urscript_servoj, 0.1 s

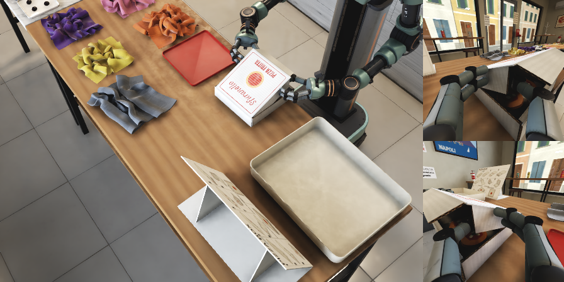R joints -24 5 108 103 -41 -14, 453 -106 892, 75 67 1, 66 -74 7, 28, tips 0 -30 146, 12 8 141, -12 21 145. L joints -25 3 109 100 -41 -14, 450 95 895, 75 -66 1, -65 -75 -8, 31, tips 0 31 145, 12 -17 145, -12 -16 144. Torso joints 706. Base. Camera 1319 762 2133, -35 -44 -82, -76 65 -3
servoj([-0.4181, 0.0952, 1.8858, 1.8004, -0.7082, -0.2477]) # right
rq_move(199) # right
set_thumb([0.000, -0.030, 0.146]) # right
set_index([0.012, 0.008, 0.141]) # right
set_middle([-0.012, 0.021, 0.145]) # right
servoj([-0.4334, 0.0466, 1.9080, 1.7443, -0.7087, -0.2445]) # left
rq_move(193) # left
set_thumb([0.000, 0.031, 0.145]) # left
set_index([0.012, -0.017, 0.145]) # left
set_middle([-0.012, -0.016, 0.144]) # left
set_torso([0.706])
set_base([0.000, 0.000, 0.0000])

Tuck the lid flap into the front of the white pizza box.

servoj([-0.3600, 0.2927, 1.8778, 1.8570, -0.8146, -0.2395]) # right
rq_move(191) # right
set_thumb([0.000, -0.031, 0.146]) # right
set_index([0.012, 0.011, 0.142]) # right
set_middle([-0.012, 0.029, 0.146]) # right
servoj([-0.3916, 0.2453, 1.9323, 1.7690, -0.7857, -0.1792]) # left
rq_move(191) # left
set_thumb([0.000, 0.030, 0.146]) # left
set_index([0.012, -0.022, 0.146]) # left
set_middle([-0.012, -0.017, 0.144]) # left
set_base([0.000, 0.000, -0.0002])
